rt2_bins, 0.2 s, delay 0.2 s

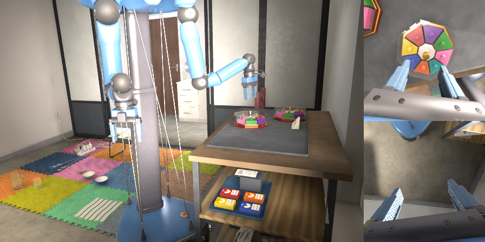R 405 -272 952, 0 0 -100, 60 80 0, 94. L 233 572 997, 2 6 -100, 12 -99 -6, 60. Base. Camera 1386 -583 1268, -84 49 -25, 51 86 -5

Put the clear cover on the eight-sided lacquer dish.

1 128 128 128 128 128 128 0 128 128 128 128 128 128 93 128 128 128
